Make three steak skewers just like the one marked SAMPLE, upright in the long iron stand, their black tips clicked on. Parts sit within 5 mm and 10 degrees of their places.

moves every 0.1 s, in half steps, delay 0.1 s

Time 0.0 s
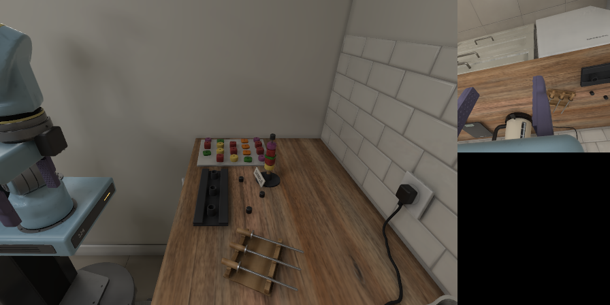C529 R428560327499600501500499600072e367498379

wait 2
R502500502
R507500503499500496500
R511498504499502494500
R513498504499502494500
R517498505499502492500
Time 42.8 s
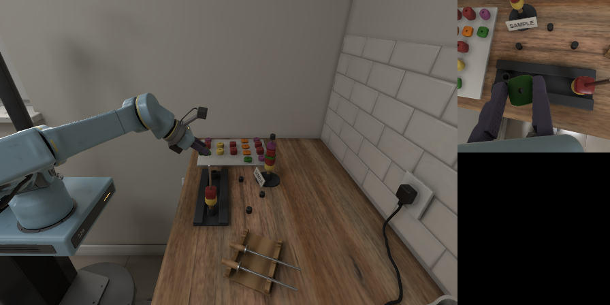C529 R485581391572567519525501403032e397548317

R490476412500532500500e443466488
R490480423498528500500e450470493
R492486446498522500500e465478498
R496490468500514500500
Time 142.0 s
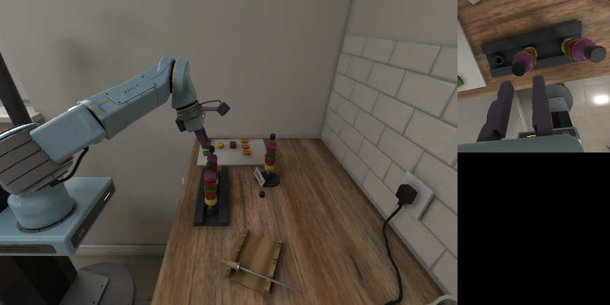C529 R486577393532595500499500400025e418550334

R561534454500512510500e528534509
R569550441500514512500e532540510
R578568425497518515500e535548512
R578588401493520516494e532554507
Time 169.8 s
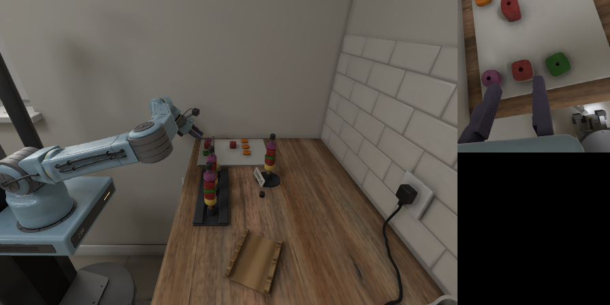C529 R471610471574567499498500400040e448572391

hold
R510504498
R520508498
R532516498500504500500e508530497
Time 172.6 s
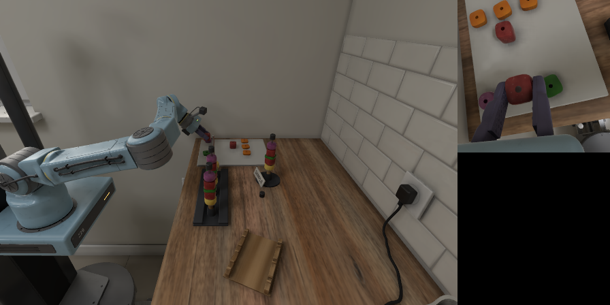C529 R479604463574567497496500400029e448573382

R505446414500498500500e482480412
R507446413500498500500e478482410
R507446411500496500500e474486411
R507446411e471488416
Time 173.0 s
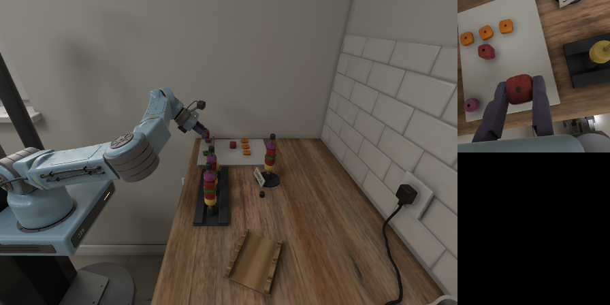C529 R480592444574567499499500400028e443569363

R507446411500498500500e469494418
R505448414500498500500e468498424
R504452420500498500500e468498433
R504458432498498500500e472500444
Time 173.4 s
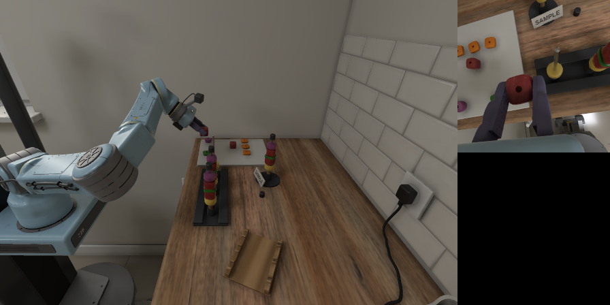C529 R481580425574567501501501400028e435568346

R503470451e481504463
R503482469500500500500e488502478
R502492487
hold
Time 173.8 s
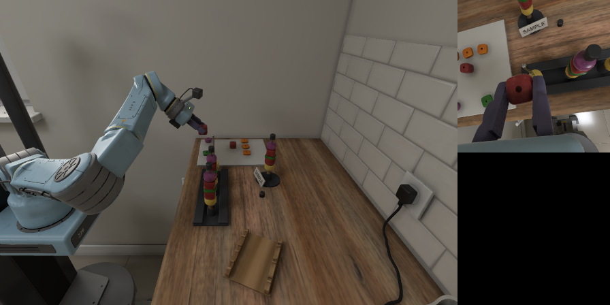C529 R482576418574567501501500400028e432569340

hold
hold
R512500500
R524502500
R535504502
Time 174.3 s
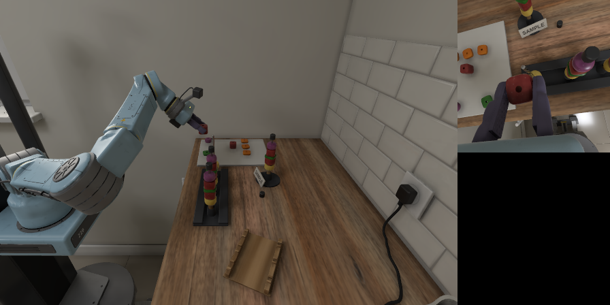C529 R483576418574567501501500400028e433570341

R537504502e517528515
R525508502
R512514500
R502518500
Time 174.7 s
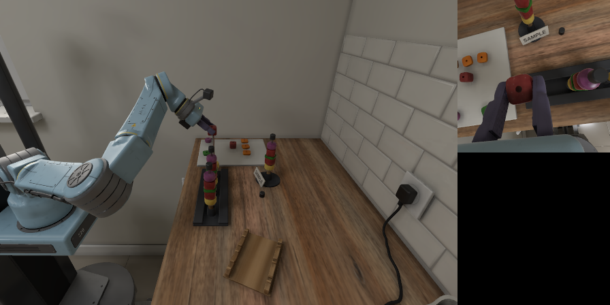C529 R490577418574567501501500400028e436574343

R500526500
R500542500e506534497
R500558500e507550495
R500570500e507560495
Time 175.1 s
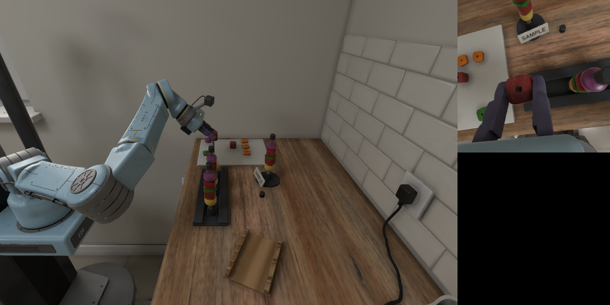C529 R490585418574567501501500400028e437582342

R500574500e505560495
R500566500e503556495
R500556500e502548498
R500538500
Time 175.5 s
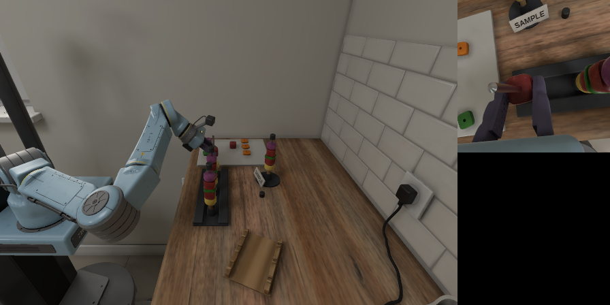C529 R490600418574567501501500400028e437594341

R500524500
R500510500
hold
hold
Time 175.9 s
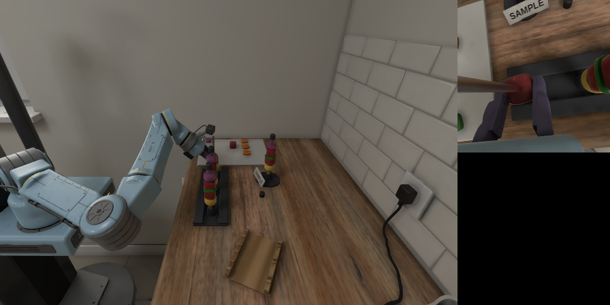C529 R490604418574567501501500400028e437596341

R500500500500500500512
hold
hold
hold
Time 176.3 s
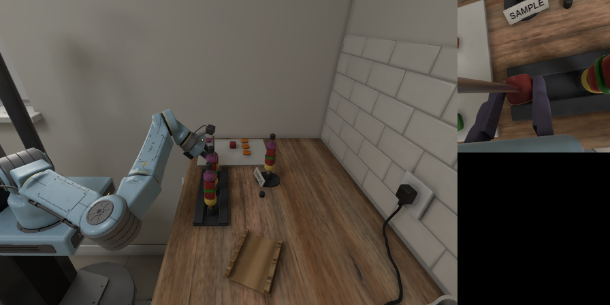C529 R490604418574567501501500400040e437596341

R498500498
R489496496
R477490494
R459484497e492470489
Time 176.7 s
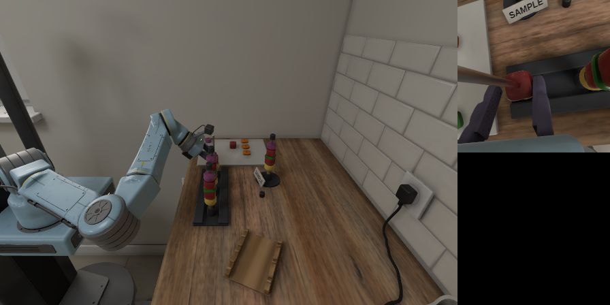C529 R487603417574567501501500400040e436594339

R448480503500498500504e490456490
R454486518500496500500e499462504
R467496534500494500500e508472521
R479514563500490500500e522490543
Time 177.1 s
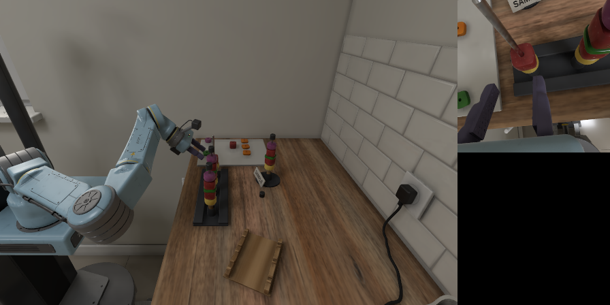C529 R478601421574567503504500400044e436586340

R484522584500488500500e534504563
R487528598500486500500e538512575
R487530598500484500500e535520581
R486526594500484500500e530522578
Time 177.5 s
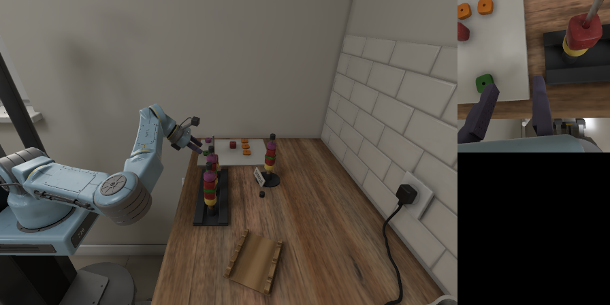C529 R475606441574567511514500401044e444588355

R488522583500486500500e524524567
R490518559500490500500e515520552
R494512536e509512529
R497504515500498500500
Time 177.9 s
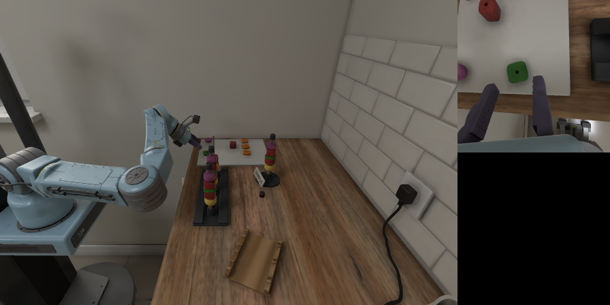C529 R473610455573567516522500402044e448592367

hold
R500500500
hold
R502500500
R511502502
R521508504
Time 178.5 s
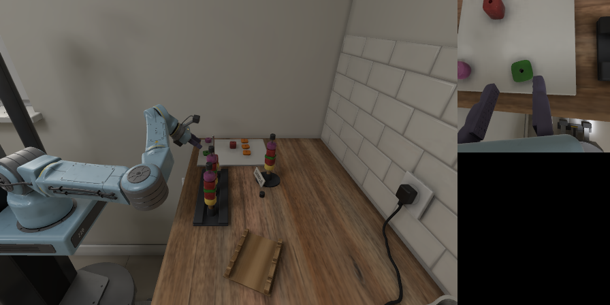C529 R473610455572567516522500402044e448592367

R530516509e503536508
R534524510
R524532508
R509536506e500538502
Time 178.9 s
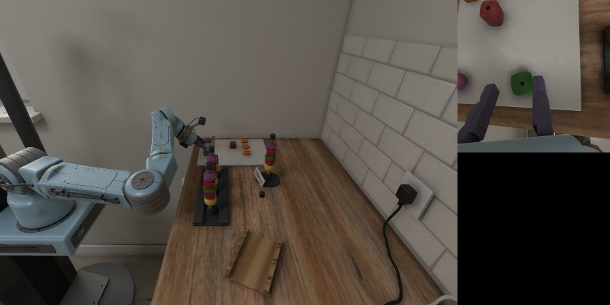C529 R479614457572567516522500402044e448600369

R501530506500498500500e499536506
R501520506e499524506
R499510504e500506500
Re500500502
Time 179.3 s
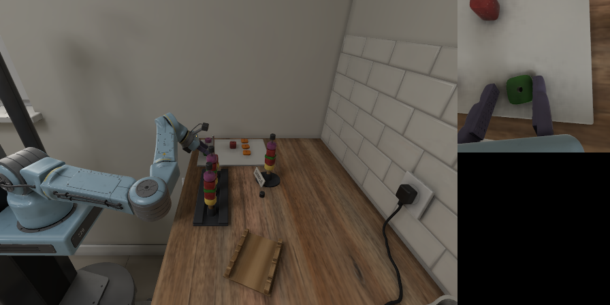C529 R480620458572567517523500403044e448605370

R500500500
R500500498500500500485
hold
hold
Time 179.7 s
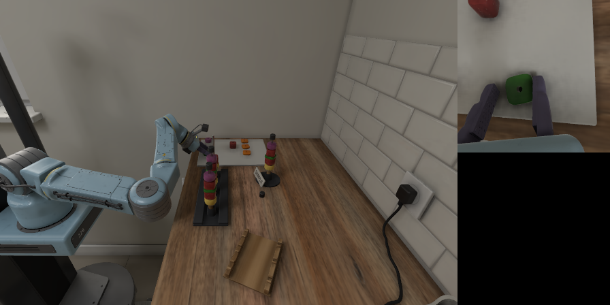C529 R480620458572567517523500403038e448605370

hold
R500500500500500500494
hold
hold
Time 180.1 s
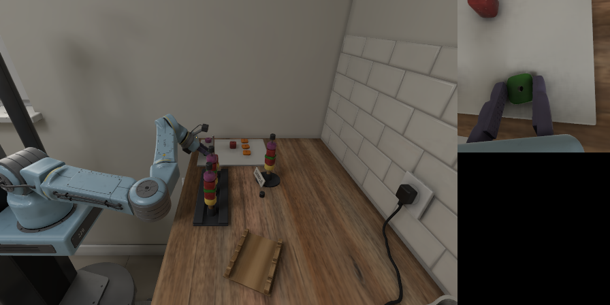C529 R480620458572567517523500403032e448605370

hold
R500488500
R500474500
R500456498e502468500
R501444494500502500500e502460498
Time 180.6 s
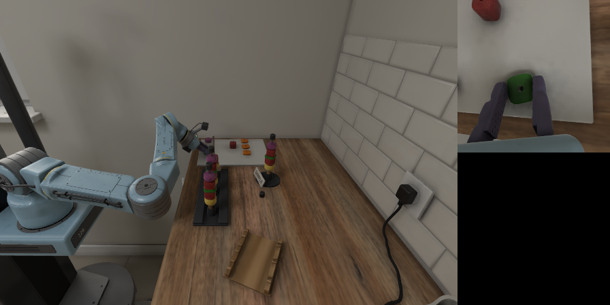C529 R480617458572567517523500403032e449601370

R502444477500504500500
R503448459500506500500
R504446440500508500500e485452452
R503438426500512500500e480450443
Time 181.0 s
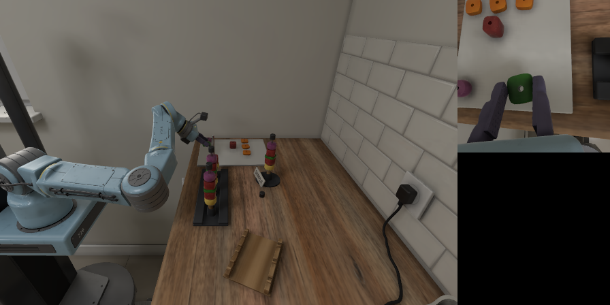C529 R480605452573567514519500402032e447590363

R502436420500512500500e475448437
R502436420500512500500e471448438
R504436420500512500500e465444441
R504436422500512500500e464450444
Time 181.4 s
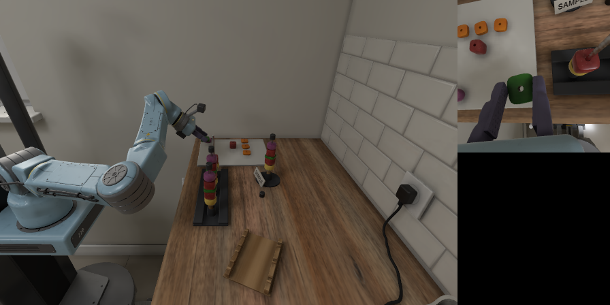C529 R481592437574567509512500401032e442581353

R503440428500512500500e467460453
R503448437500510502500e471468461
R502464455500506500500
R501478473500504500500
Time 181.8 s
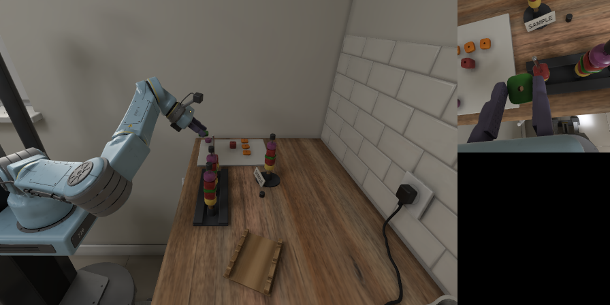C529 R481579421574567503504500400032e435572342

R500492490
R500498498
hold
R500500500
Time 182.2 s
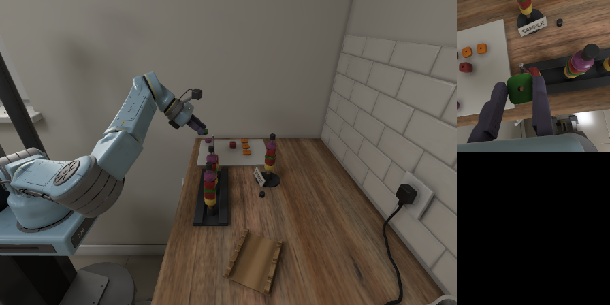C529 R481576417574567502502500400032e432570340

R502500500
R512500500
R524502500
R535504502e515524514
R539506501e517528517
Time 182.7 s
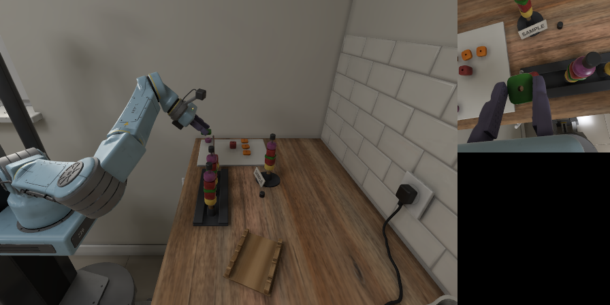C529 R486577417574567502502500400032e434573342

R527512501e515528514
R510514500
R502520502
R502530500
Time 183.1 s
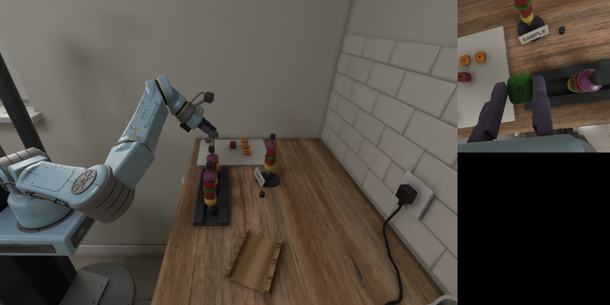C529 R490580418574567502502500400032e436578343

R500548500e503534495
R500564500e505550495
R500566500e506554497
R500558500e504548497
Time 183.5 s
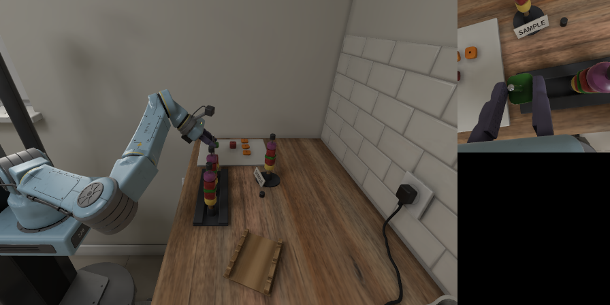C529 R490592418574567502502500400032e437587341

R500542500e502536498
R500526500e500522498
Re500508498
R500502500
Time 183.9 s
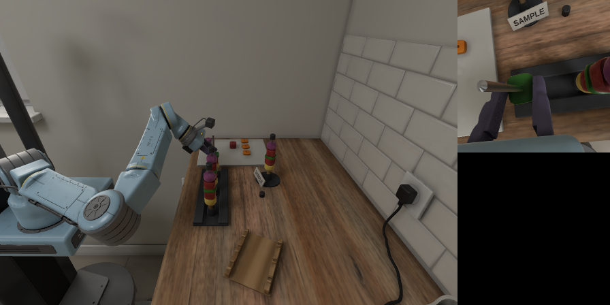C529 R490598418574567502502500400032e437593341

hold
hold
R500500500500500500512
hold
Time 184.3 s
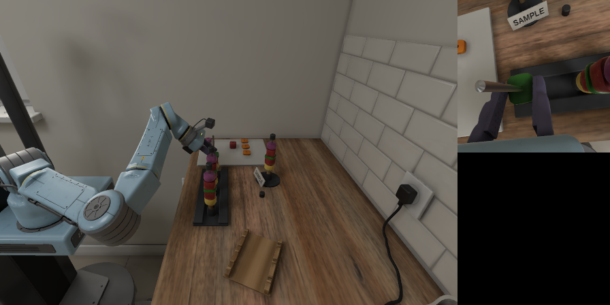C529 R490599418574567502502500400032e437593341

hold
hold
R498500498
R489496496
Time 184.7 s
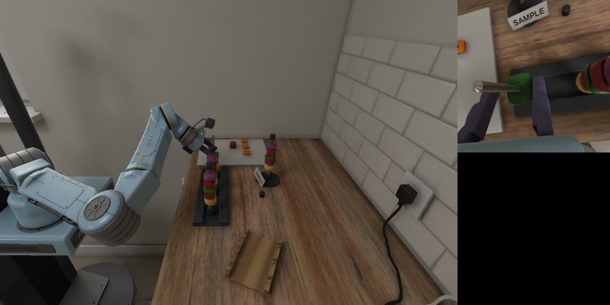C529 R490599418574567502502500400044e437593341

R477490494e492480489
R461482497e490466488
R452480503500502500496e488450488
R462486515e497456505
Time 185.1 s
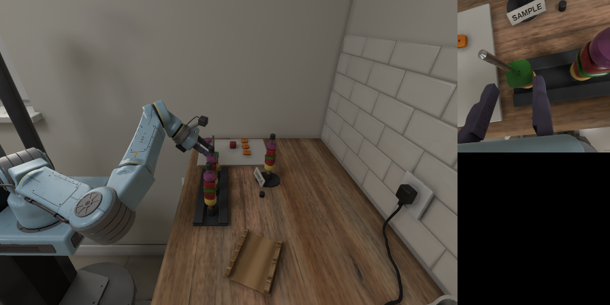C529 R482595417574567501501500400044e435585338

R483496529e508470523
R507508554500502500500e525484548
R523520573500504500500e535492573
R532526588500506500500e540500588
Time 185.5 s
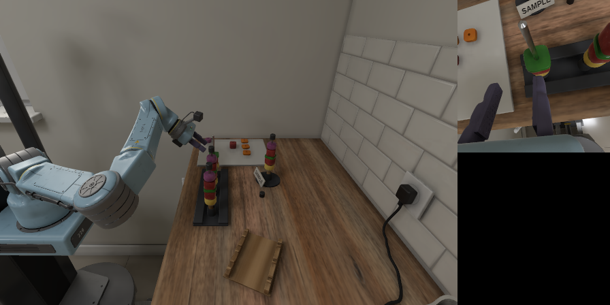C529 R482597428574567500499500400040e440581348

R535526591500506500500e538504597
R536526597500506500500e535508604
R536528597500506500500e530516602
R535528595500504500500e524522601
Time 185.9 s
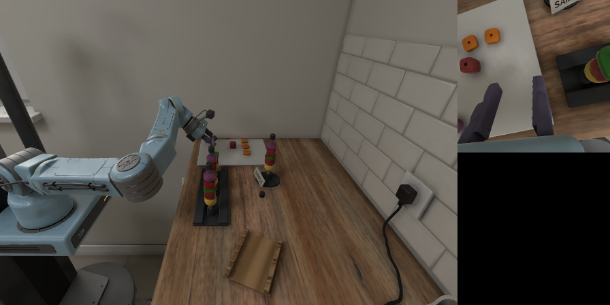C529 R490603448574567496494500400040e448583370

R535528595500504500500e518524602
R535528591500504500500e512524600
R530524580500504498500e506520590
R520516557e503520560
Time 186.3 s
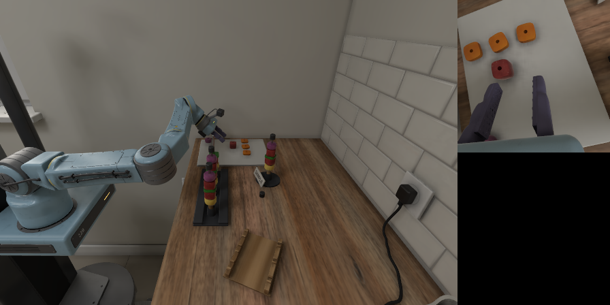C529 R498609468574567493490500400040e450587391

R512508534500502500500
R507506515
hold
hold
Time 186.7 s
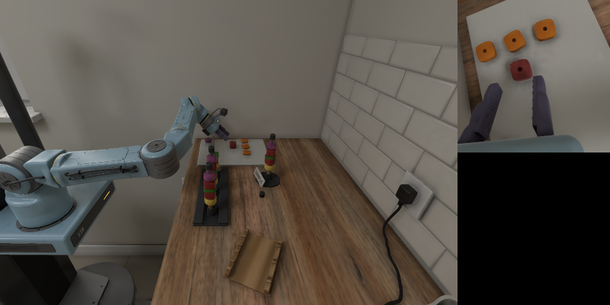C529 R499610473573567492489499401040e451589396

hold
R510502498502498500500
R522508496
R534516496500496500500e502524498
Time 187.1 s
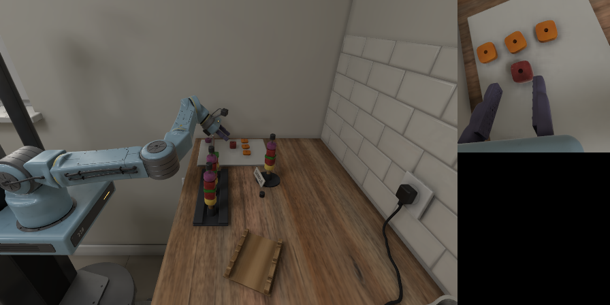C529 R501610472574567493490500400040e451590396

R536522500e501532504
R526530499
R513536502500498500500
R505530503
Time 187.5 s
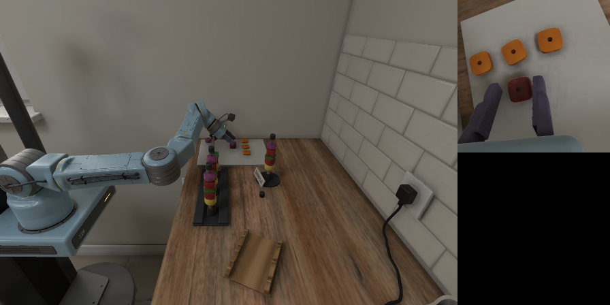C529 R507617472574567494492500400040e451596396

R501524506
hold
R500504502
hold
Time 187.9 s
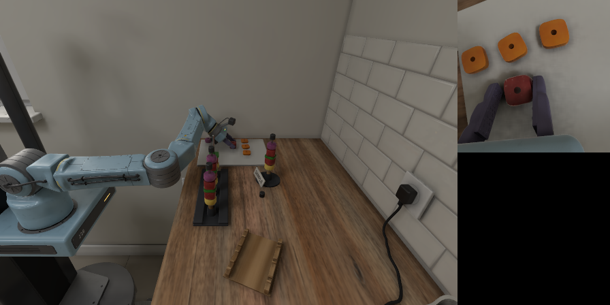C529 R507620473574567495493500400040e451597397

R500500500500500500486
hold
hold
R500500500500500500493
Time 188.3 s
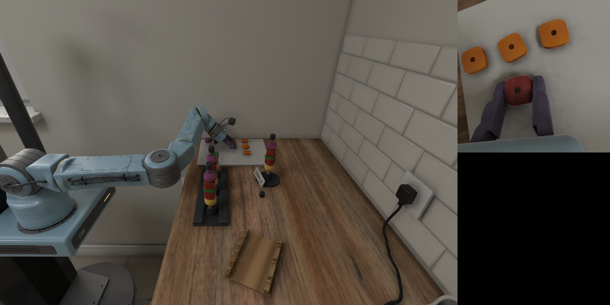C529 R507620473574567495493500400029e451597397

hold
hold
R500500500500500500505
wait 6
R500488500
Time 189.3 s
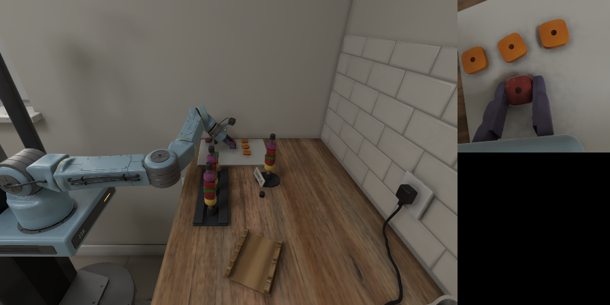C529 R507620473574567495493500400028e451597397

R500472500
R497452496
R494442491e499468494
R489442472500498500500
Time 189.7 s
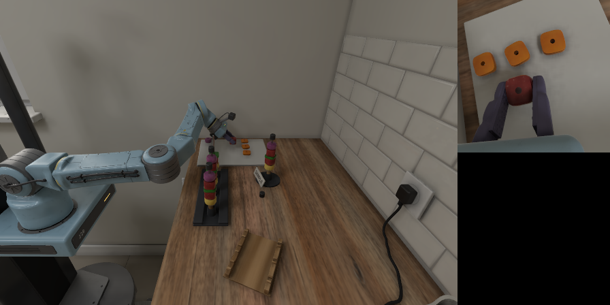C529 R507610472574567495493500400028e451591396

R479448453
R472444434500498500500e494458432
R466436425500496500500e490458421
R465434419e485456417
